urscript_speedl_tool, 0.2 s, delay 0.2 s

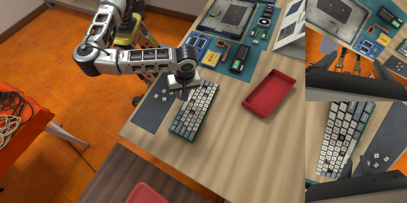R 63 544 314, 1 100 0, -99 1 -13, 24. L 220 333 746, 0 100 0, -23 0 -97, 110. Base. Camera 1424, -10 88 47, 99 11 0

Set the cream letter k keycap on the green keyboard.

speedl(in_tool([-0.133, 0.058, 0.019, 0.00, 0.00, -1.13]), a=5) # right
rq_move(199) # right
speedl(in_tool([0.000, 0.000, 0.000, 0.00, 0.00, 0.00]), a=5) # left
rq_move(0) # left
set_base([0.000, 0.000, 0.00])
